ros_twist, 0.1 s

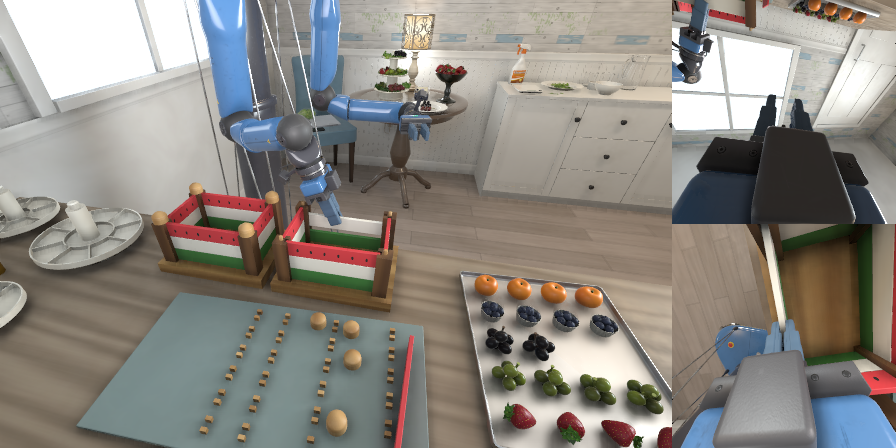R 405 -268 105, 36 14 -92, 33 -94 -1, 7. L 452 130 201, 54 -84 0, 84 54 0, 24. Base. Camera 768 -806 539, -46 68 -57, 83 55 -1

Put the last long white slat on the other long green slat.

right_twist: {linear: {x: 0.002, y: 0.000, z: -0.037}, angular: {x: 0.00, y: 0.00, z: 0.00}}
right_gripper: {position: 0.000}
left_twist: {linear: {x: 0.000, y: 0.000, z: 0.000}, angular: {x: 0.00, y: 0.00, z: 0.00}}
left_gripper: {position: 0.024}
cmd_vel: {linear: {x: 0.000, y: 0.000}, angular: {z: 0.00}}
